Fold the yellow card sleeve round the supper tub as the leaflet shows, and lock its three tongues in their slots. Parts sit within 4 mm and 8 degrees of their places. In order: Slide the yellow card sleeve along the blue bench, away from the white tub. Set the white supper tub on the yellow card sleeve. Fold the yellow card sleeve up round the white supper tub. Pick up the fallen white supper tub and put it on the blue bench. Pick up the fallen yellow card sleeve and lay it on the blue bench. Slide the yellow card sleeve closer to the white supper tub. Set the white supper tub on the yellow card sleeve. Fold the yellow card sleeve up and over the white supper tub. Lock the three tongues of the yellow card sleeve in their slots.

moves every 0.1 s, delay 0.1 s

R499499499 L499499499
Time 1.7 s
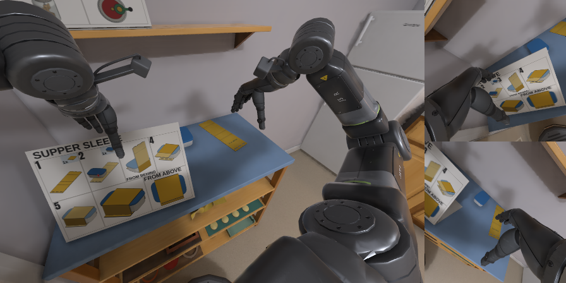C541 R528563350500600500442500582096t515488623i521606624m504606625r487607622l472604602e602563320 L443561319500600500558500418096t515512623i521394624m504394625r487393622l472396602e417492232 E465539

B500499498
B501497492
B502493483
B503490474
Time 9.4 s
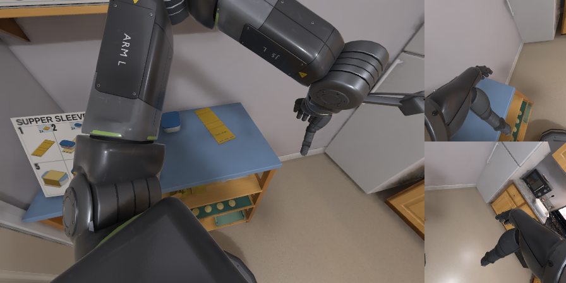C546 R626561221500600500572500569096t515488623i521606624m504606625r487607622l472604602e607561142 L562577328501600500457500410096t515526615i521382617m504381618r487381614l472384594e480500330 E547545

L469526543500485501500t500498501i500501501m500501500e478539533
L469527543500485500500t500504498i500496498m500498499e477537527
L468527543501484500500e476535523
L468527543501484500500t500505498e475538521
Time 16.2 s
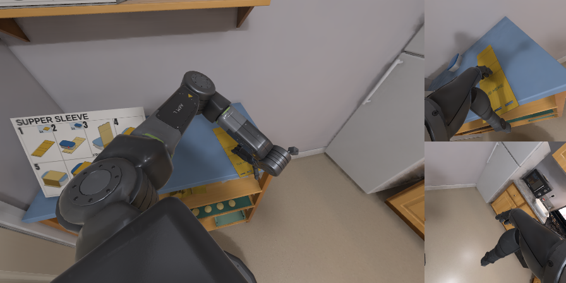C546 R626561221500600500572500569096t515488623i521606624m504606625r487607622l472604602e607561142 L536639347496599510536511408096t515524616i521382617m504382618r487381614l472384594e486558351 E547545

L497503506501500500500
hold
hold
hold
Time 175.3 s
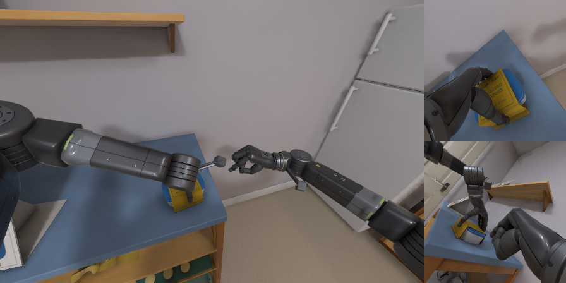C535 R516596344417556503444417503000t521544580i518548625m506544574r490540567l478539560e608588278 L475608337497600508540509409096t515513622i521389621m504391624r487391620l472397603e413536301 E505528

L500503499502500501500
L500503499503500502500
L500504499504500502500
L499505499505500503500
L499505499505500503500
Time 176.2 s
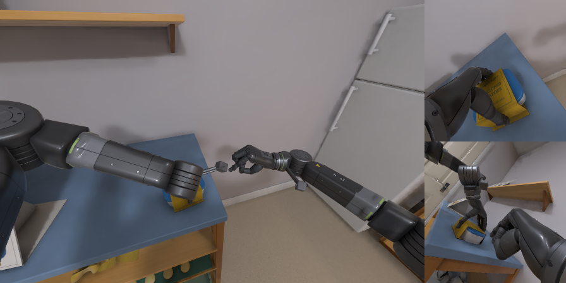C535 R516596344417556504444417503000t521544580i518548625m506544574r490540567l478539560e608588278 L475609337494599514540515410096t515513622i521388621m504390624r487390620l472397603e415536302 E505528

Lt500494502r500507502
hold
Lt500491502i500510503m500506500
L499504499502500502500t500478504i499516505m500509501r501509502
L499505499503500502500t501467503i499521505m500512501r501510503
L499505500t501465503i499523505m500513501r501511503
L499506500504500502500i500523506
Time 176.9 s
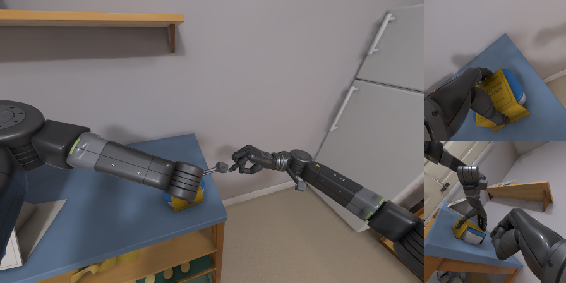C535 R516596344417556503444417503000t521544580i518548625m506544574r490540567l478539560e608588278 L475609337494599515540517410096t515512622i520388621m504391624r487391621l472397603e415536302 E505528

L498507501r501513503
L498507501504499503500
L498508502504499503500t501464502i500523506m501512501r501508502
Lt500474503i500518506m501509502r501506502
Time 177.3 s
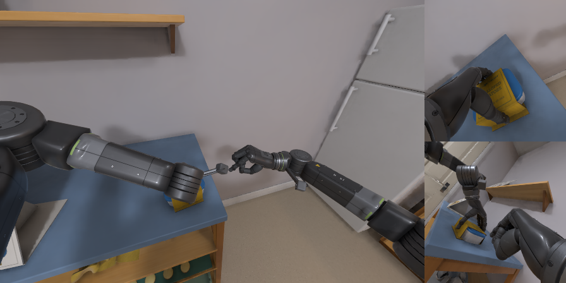C535 R516596344417556504444417503000t521544580i518548625m506544574r490540567l478539560e607588279 L475610337494598516539517410096t516511623i520387621m503390623r487390620l472397603e415537303 E505528

Lt500484502i500514504m501507501r501506502
L498507502t500492501i501511504m500505501r500505501
Lt500496501i501510504m500505501
Lt499498500i500509504m500504501r500505501
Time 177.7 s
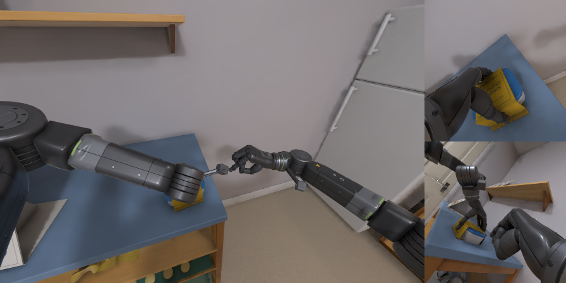C535 R516596344417556504444417503000t521544580i518548625m506544574r490540567l478539560e607588279 L475610337494598517539518410096t516511623i520385620m504388623r487387620l472397603e415537303 E505528

Lt499500500i500507503m500503501r501503501
L499504500502500501500t500496501i500507503m500502500r501502500
L499503499500500501500t500482503i500512504m500505500r501502501
Lt501466504i500519506m500508501r500504501
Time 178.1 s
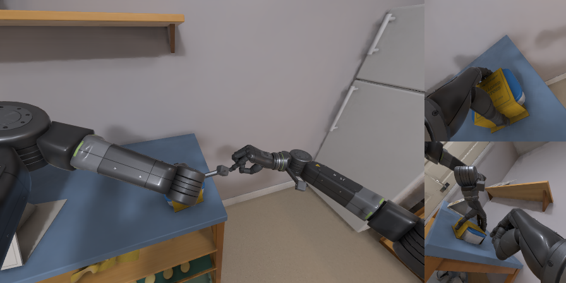C535 R516596344417556503444417503000t521544580i518548625m506544574r490540567l478539560e607588278 L475610337492598519539520410096t515515621i520386620m504389624r487388619l472397603e416537303 E505528

L499502499499500500500t501457503i500524507m500511502r500505502
Lt501461502i500525507m500512502r500507502
Lm501513502
Li500526507r501508502
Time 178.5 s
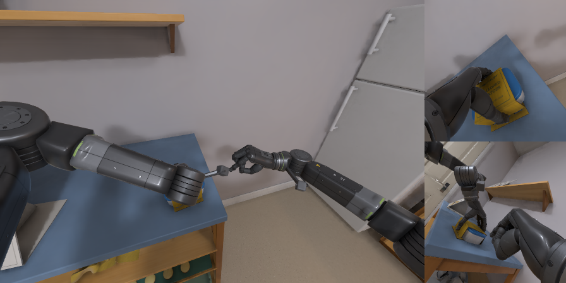C535 R516596344417556504444417503000t521544580i518548625m506544574r490540567l478539560e607588278 L475610337493598518539519410096t516509623i520386620m504389623r487388619l472397603e416537303 E505528

Lt499473502i500522506m501512501r501506502
Lt498483503i500518506m500509502r500505502
L499502499500500500500t498493501i500514505m500507501r500504501
L499503499501500501500t497500500i500511504m501505501
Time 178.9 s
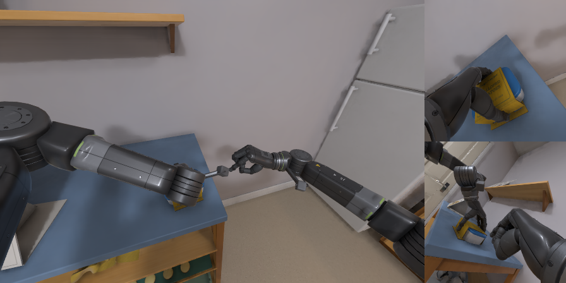C535 R516596344417556504444417503000t521544580i518548625m506544574r490540567l478539560e607588278 L475610337492598518539520410096t517507623i520385619m504387623r487387619l472397603e416537303 E505528

L499503498502500501500t497501499i500509504
L499503498t497502499m501504501r501503501e505499502
L499504498501500501500t498498501
L499504497501500501500t498485503i500514505m500507501r500503501
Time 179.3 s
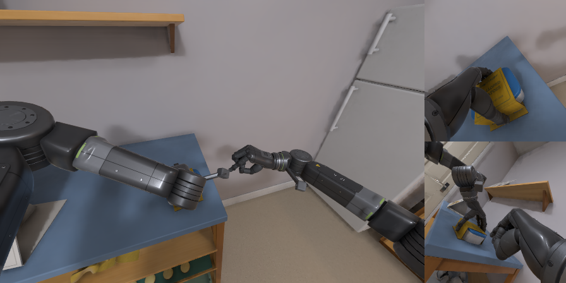C535 R516596344417556503444417503000t521544580i518548625m506544574r490540567l478539560e608588278 L475611337491597521539523411096t516512622i521385620m504388623r487388619l472397603e417537303 E505528

Lt499468504i500521507m500511502r500505502
Lt500459502i500525507m500513502r500506502
Li499526507m500514502r500507502
Lt500465502i499527507r500509503
L499504498500500500500m500515502
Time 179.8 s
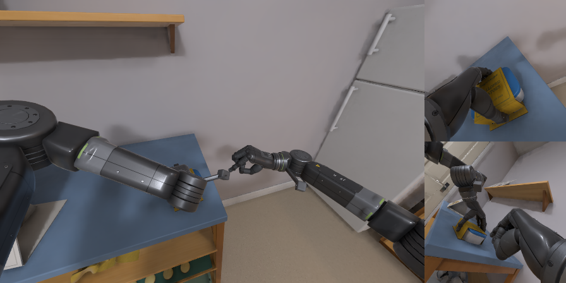C535 R516597344417556503444417503000t521544580i518548625m506544574r490540567l478539560e607588278 L475611337491597522539524411096t515508623i520385620m504388623r487387619l472397603e418537303 E505528

hold
Lt500473503i500522507m500512502r500507502
Lt500486502i500512504m500506501r500504501
L499503499500498500500t500499500i500501501m500501500r500501500
Lt500501500i500500499m500500499r500499500l500499500
L499500499499498500500t500502500i500500499m500499499r500499499l500499499
L499499499t500502500i500500499m500499499r500499499l500498499
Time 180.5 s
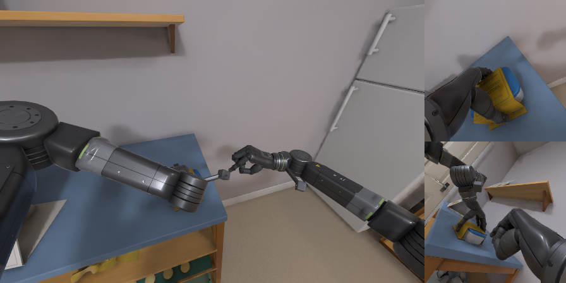C535 R516597344417556503444417503000t521544580i518548625m506544574r490540567l478539560e607588278 L475611337491597522540524412096t515511623i521382618m504386622r487385618l473397603e418537303 E505528

Lt500501500i500499499m500498498r500499498
Lt500506498i500495496m500494495r500494495l499488492
Lt500513493i500492493m500492492r500494494l500492494
Lt500513493i500495496m500493495r500492494
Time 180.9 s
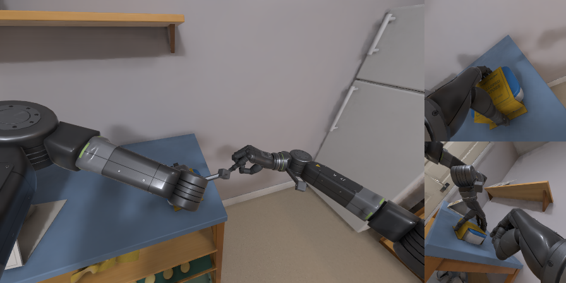C535 R516596344417556503444417503000t521544580i518548625m506544574r490540567l478539560e607588278 L475611337490597521541523412096t515516621i521380615m504382618r487381614l472391599e418537303 E505528

Lt500507496i500501500m500498499r500497498l499497497
Lt500499500i500504503m500502502r500501502
Li500505504m500504503r500504504l499496497
Li500505504m500505503r500505504
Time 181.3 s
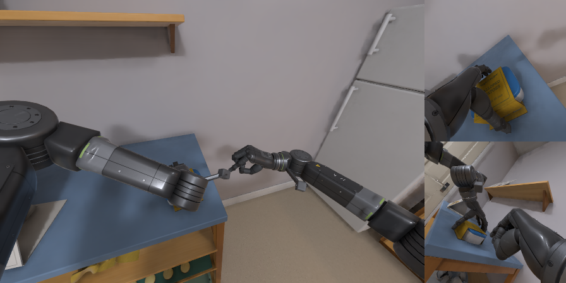C535 R516596344417556503444417503000t521544580i518548625m506544574r490540567l478539560e608588278 L475611337490597521541523412096t515525616i521379614m504379616r487378612l473390598e418537303 E505528

Lt500498501i500505504m500504503r500505503l499497497
Lm500503502
L500496499i500502501
L500489498499500499500t501500500
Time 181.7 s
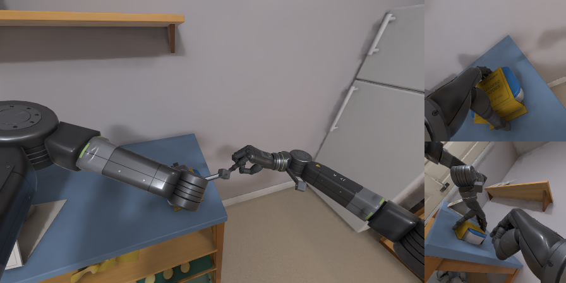C535 R516596344417556503444417503000t521544580i518548625m506544574r490540567l478539560e608588278 L475611337490597521541523412096t515522618i521383618m504383619r487383615l472389597e419537303 E505528

L501483496498500499500t500500499i501502500
L504484490497500499500
L506491486497500499500t499500500
L505500488i500499500
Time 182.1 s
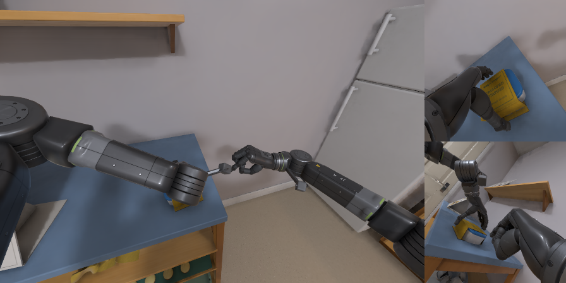C535 R516596344417556503444417503000t521544580i518548625m506544574r490540567l478539560e608588278 L476606334491598518541520411096t515522617i521385618m504384619r487383616l472389598e417535302 E505528

L503505493
L500505498
L498502501
L497500503
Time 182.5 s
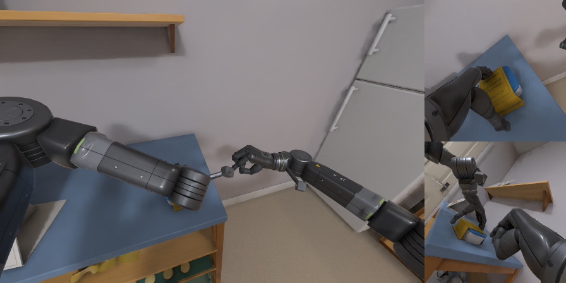C535 R516597344417556503444417503000t521544580i518548625m506544574r490540567l478539560e607588278 L477607332492598518541519411096t515522618i521384618m504383619r487383616l472389598e419535303 E505528

hold
L498500501
L499500500
hold
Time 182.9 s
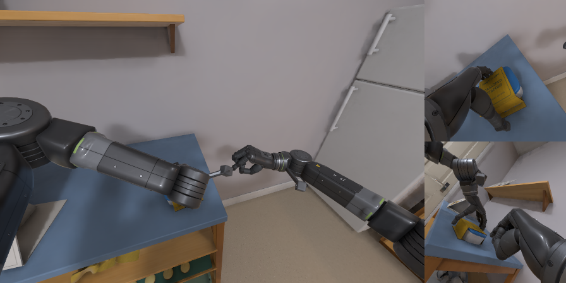C535 R516597344417556503444417503000t521544580i518548625m506544574r490540567l478539560e608588278 L477608333492598517542519411096t515522618i521384618m504383619r487383616l472389598e418536303 E505528

hold
L500501499
L500502499m500501501
L499502500
L499501501
L498501502e499498499
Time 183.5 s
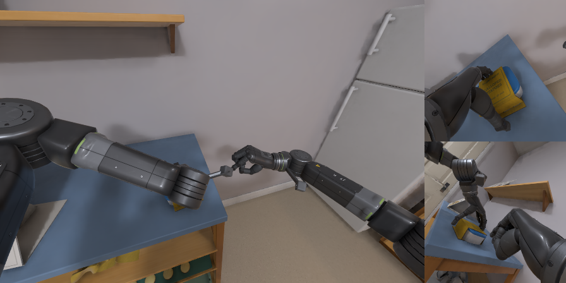C535 R516597344417556503444417503000t521544580i518548625m506544574r490540567l478539560e607588278 L477608333492598518542520411096t515522618i521384618m504383619r487383616l472389598e418536303 E505528

L498501502i500501500
L498501502
hold
Lm500503502
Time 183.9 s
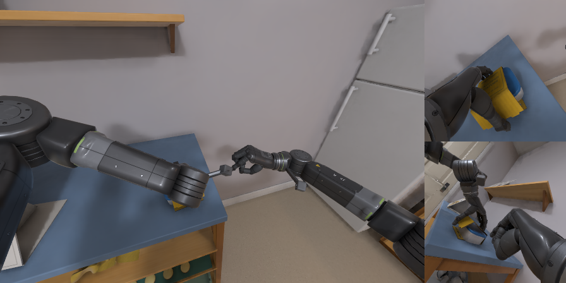C535 R516596344417556503444417503000t521544580i518548625m506544574r490540567l478539560e607588278 L476608334492598518542520411096t515522618i521383617m504382619r487383616l472389598e418535303 E505528

Li499502502m501504502
Li499503502
L498494501498500499500t501500500
L496482505496500498500m501505502
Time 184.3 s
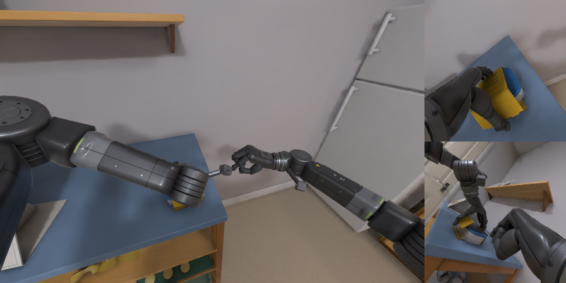C535 R516596344417556503444417503000t521544580i518548625m506544574r490540567l478539560e607588278 L476608335491598518542520411096t515522617i521383618m504382619r487383616l472389598e418535303 E505528

L494467511495500497500i500503501
L492454515496500497500i501500500m500501500e482481484
L491448517496500498500i501499499m499498499e484478483
L491447519497500499500t499500500i500498499e488481485
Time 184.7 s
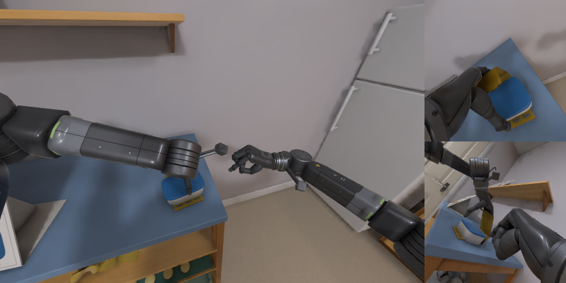C535 R516596343417556503444417503000t521544580i518548625m506544574r490540567l478539560e608588278 L474597338494599513542514410096t516522617i521386619m505386621r487383616l472389597e413530298 E505528

L490450522497500499500e490484487
L488453526497500499500m500499499e492488489
L485456530497500498500e495491492
L483460534497500498500e498494495
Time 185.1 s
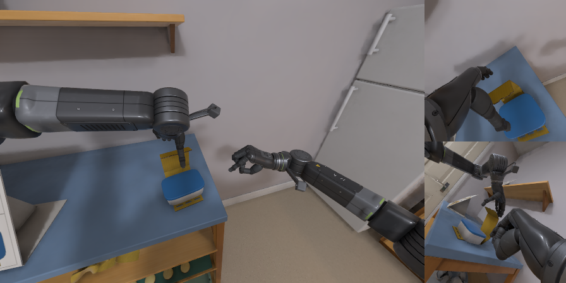C535 R516596343417556503444417503000t521544580i518548625m506544574r490540567l478539560e608588278 L470576348496600508542509410096t515522618i521384618m504384620r487383616l472389597e409524293 E505528

L483464534497500498500
L486472529497500499500
L490481519498500499500
L495490509
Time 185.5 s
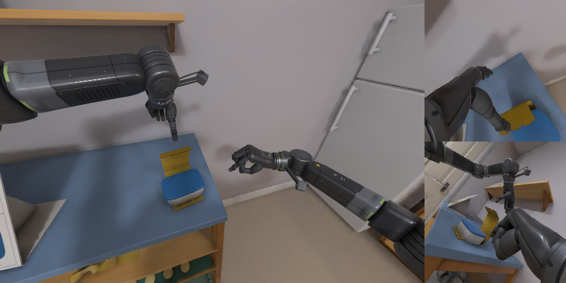C535 R516596343417556503444417503000t521544580i518548625m506544574r490540567l478539560e608588278 L465564359498600503542504409096t515522617i521384618m504384619r487383616l472389597e409522292 E505528

hold
hold
hold
L499514501502500501500
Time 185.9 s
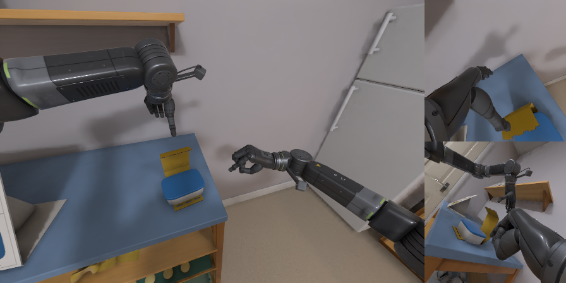C535 R516596343417556503444417503000t521544580i518548625m506544574r490540567l478539560e608588278 L463562361499600503542503409096t515522617i521384618m504384619r487383616l472389597e409522292 E505528

L498529503504500502500
L498539501
L501537494e497512505
L508531480498500499500e498506502
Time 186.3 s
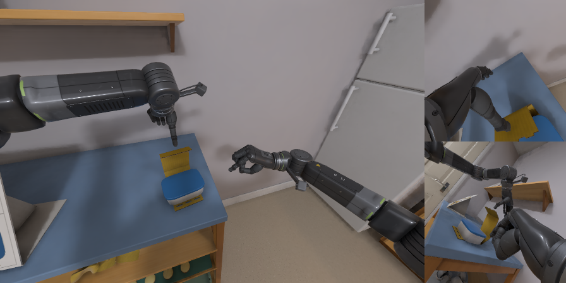C535 R516596343417556503444417503000t521544580i518548625m506544574r490540567l478539560e608588278 L463573362497600506542507410096t515522617i521384618m504384619r487383616l472389597e408525293 E505528

L514525468496500498500
L517524463494500497500
L516527463493500497500
L514531467492500497500t501500500
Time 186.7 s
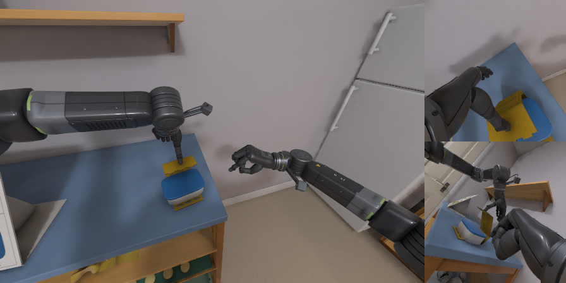C535 R516596343417556503444417503000t521544580i518548625m506544574r490540567l478539560e608588278 L468584351500600501542501409096t515522617i521384618m504384619r487383616l472389597e407528294 E505528

L512534471492500497500
L510534478493500496500e501512506
L507532484494500497500
L504528489496500498500
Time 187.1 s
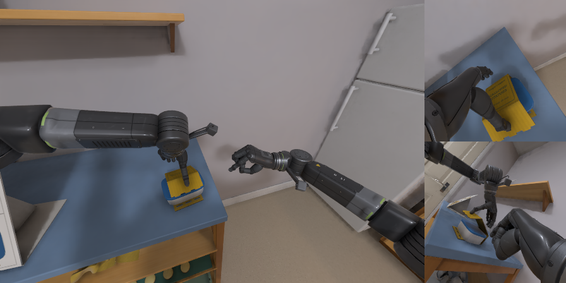C535 R516596343417556503444417503000t521544580i518548625m506544574r490540567l478539560e608588278 L473597341504600491542490410096t516522617i521384618m504384619r487383616l472389597e407532296 E505528

L503525491
L503520491505500502500
L504514492511500505500t499500500
L504508492513500506500
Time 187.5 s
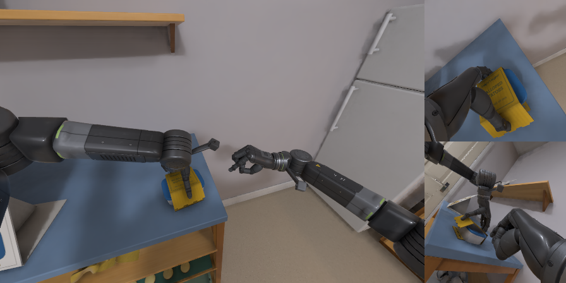C535 R516596343417556503444417503000t521544580i518548625m506544574r490540567l478539560e608588278 L474607337504600492542492410096t516522617i521384618m504384619r487383616l472389597e408537298 E505528

L502504494511500505500
L501502497507500503500
Li501501500
hold
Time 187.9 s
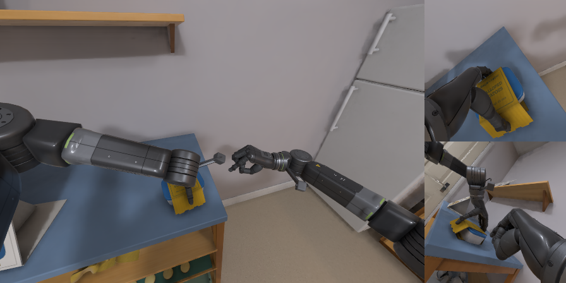C535 R516596343417556503444417503000t521544580i518548625m506544574r490540567l478539560e608588278 L475608336498600505542505410096t515523617i521384618m504384619r487383616l472389597e412537301 E505528

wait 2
Lt500499500
Li500501501m500502502r500502502l500502501
L499499500i500503502m500504503r500504503
L498499502t500494502i499501500m500501500r500505503
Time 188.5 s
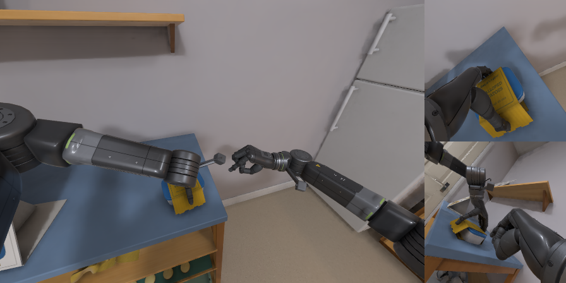C535 R516596343417556503444417503000t521544580i518548625m506544574r490540567l478539560e608588278 L475609336498600505542506410096t515522617i521384618m504384620r487383616l472389598e412537301 E505528

L498499502t500493503
Lt500492503i500502500m500501499r500503501l499499499
L499499500t500493503i500503502r500502501
Lt500493503m500502501
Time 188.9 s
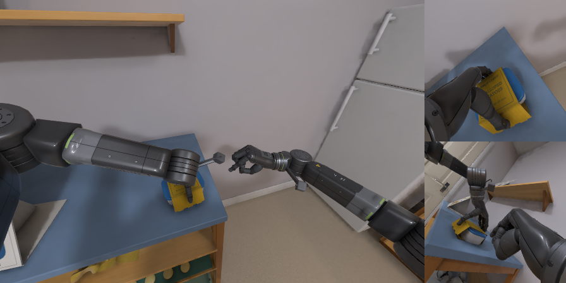C535 R516596343417556503444417503000t521544580i518548625m506544574r490540567l478539560e608588278 L475609337498600505542506410096t515518619i521386618m504386620r487387618l473394601e412537301 E505528

Lt500493502i500503502
Lt500492503i500505502m500502501r500503501l499498498
Lt500491502i500506502m500503501l499498499
Lt500491503i500507503r500504501
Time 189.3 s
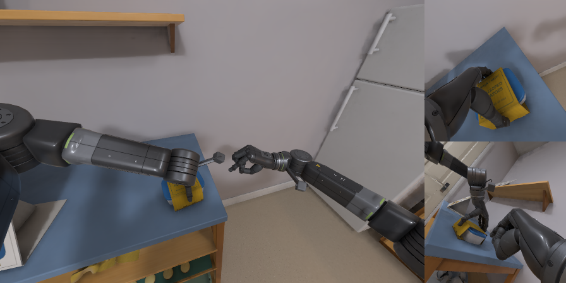C535 R516596343417556503444417503000t521544580i518548625m506544574r490540567l478539560e608588278 L474608337498600505542506410096t515515621i521387619m504387621r487388619l473395602e412537300 E505528

Lt500490502m500503501l499498499
Lt500490502i500506502m500504501
Lt500489503i499508503m500504502l500501500
Lt500490503i499509503m500505502r500503501
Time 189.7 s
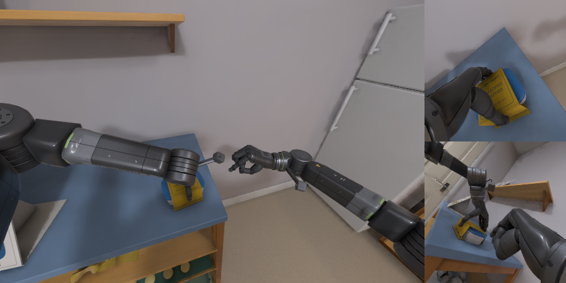C535 R516596343417556503444417503000t521544580i518548625m506544574r490540567l478539560e608588278 L474608337498600505542506410096t515511622i521388620m504389621r488389619l472394601e412537300 E505528

Lt500494502i500506503m500504502
L500501499501500501500t500496501i500503502m500502501r500501500
L500502498503500501500t500498500i500502501m500501500l500500501
L500503498504500502500t500501500i500501500m500500499e507497502
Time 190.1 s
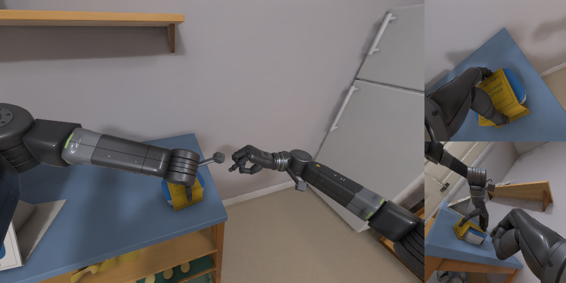C535 R516596343417556503444417503000t521544580i518548625m506544574r490540567l478539560e608588278 L474608337497600506542506410096t515512622i521388621m504389622r487390619l472395601e412537301 E505528

L500504498505500502500t500502499r500500501
L500504498505500503500t500502499i500501500m500499500r500499500
L500504498505500502500t500501499
L500503498504500502500t500499500i500502501m500500501r500503501
